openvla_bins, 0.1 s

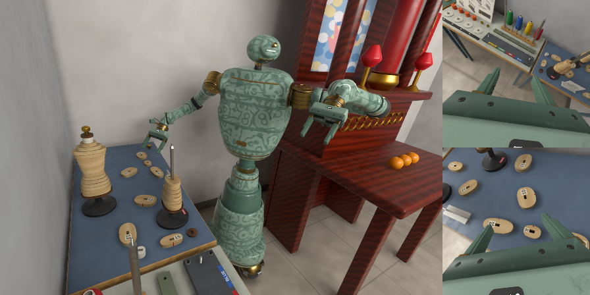R -400 8 1276, -39 87 -30, -88 -26 40, 102. L 306 -36 732, -56 78 -26, -74 -34 58, 67. Base. Camera 1485, 8 -91 -42

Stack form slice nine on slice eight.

120 125 146 126 140 133 237 128 128 128 128 128 128 155 128 128 128
